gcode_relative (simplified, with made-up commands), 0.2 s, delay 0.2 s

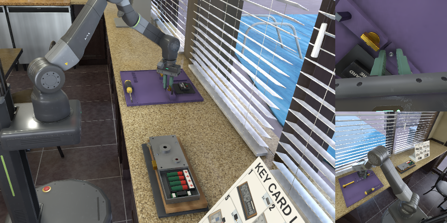R 610 158 900, 0 0 -100, -79 62 0, 20. Base. Camera 261 -1140 1544, 23 83 -51, 97 -24 5

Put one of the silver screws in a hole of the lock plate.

G91 G1 X0.0 Y0.0 Z0.0 A0.0 B0.0 C0.0 S0.7
